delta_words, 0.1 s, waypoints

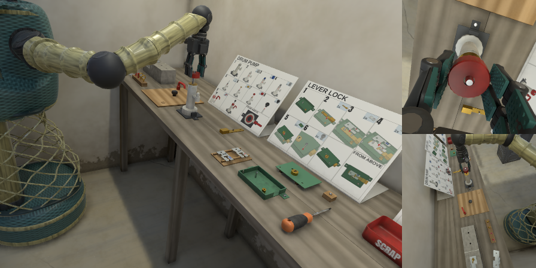R 10 291 1174, 0 100 0, 86 0 50, 49. Camera 1348, 6 45 89, 99 -13 0

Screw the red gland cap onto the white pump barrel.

R down 24 away 1 close 8
